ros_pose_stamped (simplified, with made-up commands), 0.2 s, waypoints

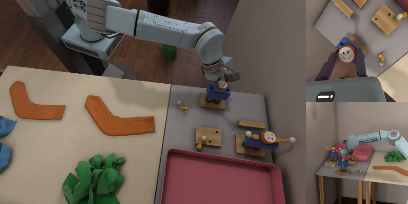R 781 -182 153, 49 -21 -85, -39 -92 1, 52. Camera 713 -565 701, -22 38 -90, 91 40 -5
pose: {position: {x: 0.7812, y: -0.1816, z: 0.1532}, orientation: {x: 0.943, y: -0.188, z: 0.269, w: 0.058}}
gripper: {position: 0.0518}

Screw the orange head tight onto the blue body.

pose: {position: {x: 0.7876, y: -0.1853, z: 0.1517}, orientation: {x: 0.971, y: -0.072, z: 0.226, w: 0.020}}
